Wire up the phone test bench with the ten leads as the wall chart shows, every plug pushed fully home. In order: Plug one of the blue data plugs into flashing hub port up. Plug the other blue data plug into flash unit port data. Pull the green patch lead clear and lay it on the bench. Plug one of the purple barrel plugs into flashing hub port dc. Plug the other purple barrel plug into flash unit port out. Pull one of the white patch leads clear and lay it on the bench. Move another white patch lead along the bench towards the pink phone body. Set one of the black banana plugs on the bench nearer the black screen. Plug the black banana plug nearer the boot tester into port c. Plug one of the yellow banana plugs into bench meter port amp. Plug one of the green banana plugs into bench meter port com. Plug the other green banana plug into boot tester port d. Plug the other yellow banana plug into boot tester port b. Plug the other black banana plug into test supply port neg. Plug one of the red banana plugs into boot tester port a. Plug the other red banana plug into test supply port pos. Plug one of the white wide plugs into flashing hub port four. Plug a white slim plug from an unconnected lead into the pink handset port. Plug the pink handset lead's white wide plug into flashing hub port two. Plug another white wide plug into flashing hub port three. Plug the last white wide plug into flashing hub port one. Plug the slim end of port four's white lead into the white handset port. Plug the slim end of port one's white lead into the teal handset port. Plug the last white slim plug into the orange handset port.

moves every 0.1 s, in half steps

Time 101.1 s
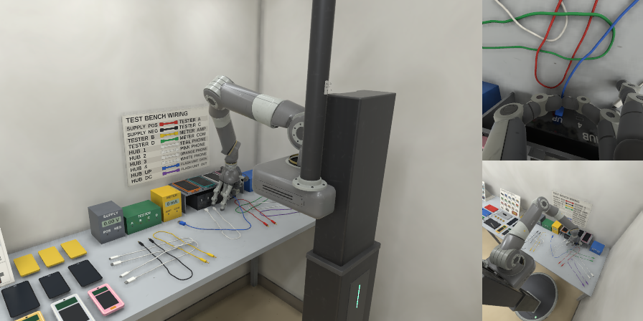C516 R491667649501598519436516425000t500487658i530603672m500508660r470603672e480529568

R456494526t500515491i500498501r500498501
R470494511t500509493i500504498m500484488r500504498
R485494494t500497499i500514491m500501496r500512493
R488494491t500488500i500519487m500515500r500516489
R489494493t500487500i500516489m500519501r500515489
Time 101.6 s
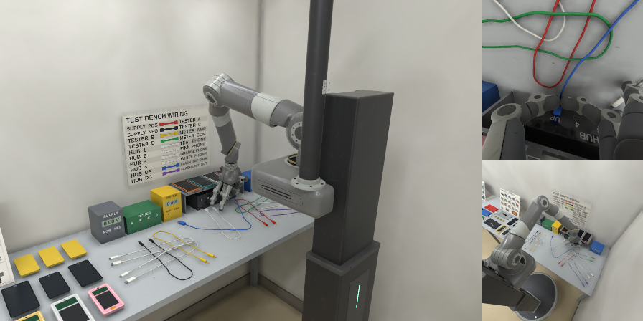C516 R490667648500598520437516424005t500482659i530614665m500510658r470612666e481526568

R496496499t500489500i500511492r500511492
R502498501t500491500m500506501
R506488491r500504497
R506478477t500499500
R493468457498498499500t500502500
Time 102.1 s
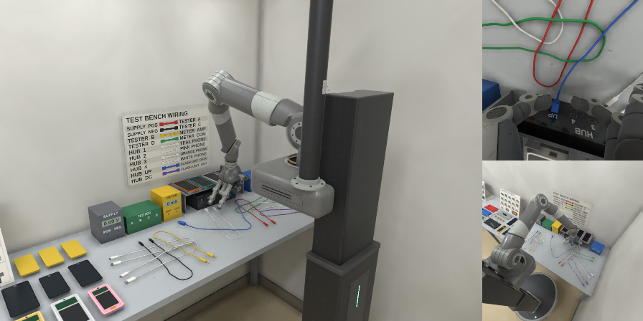C516 R490664646500598520438516423031t500470658i530624658m500524660r470625657e480523566

R477466438496498501500t500503500
R451472425494496500500
R429484415490492499500
R419492413488492499500t500501500
R419496413488492499500
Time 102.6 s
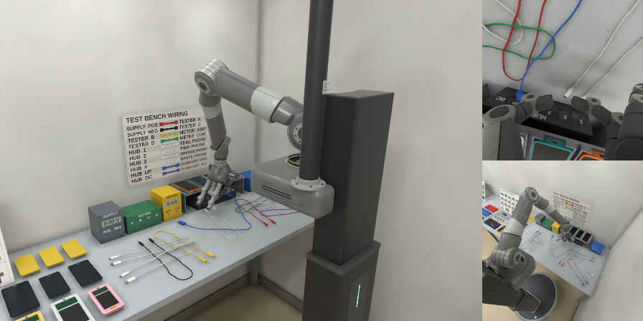C516 R475657625499599513442510419028t500473658i530624658m500524660r470625657e474514551

R418498411490490499500
R418500411490492499500
R419506413488492499500e481500452
R421512415488490499500
R427518423490492499500
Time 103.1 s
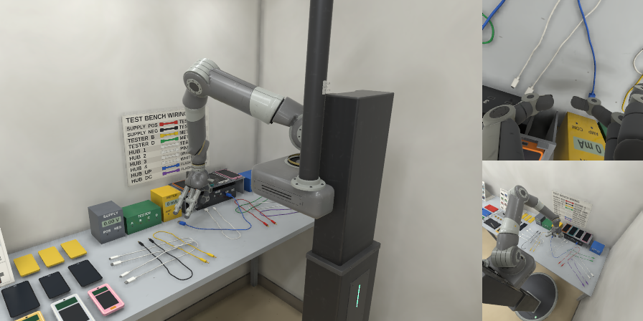C516 R453658600499600503449502414028t500473658i530624658m500524660r470625657e468514536

R437524432492494500500
R455522451494496500500
R473516470
R486508484
hold
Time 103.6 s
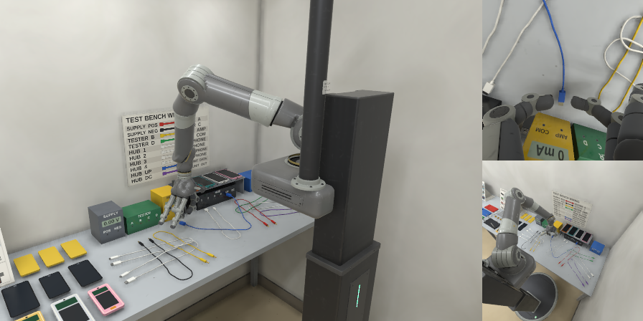C516 R441663587499600499452499412028t500473658i530624658m500524660r470625657e464518529

hold
hold
hold
R502512501t500503500m500496500
R502526501t500501500m500498499r500499501
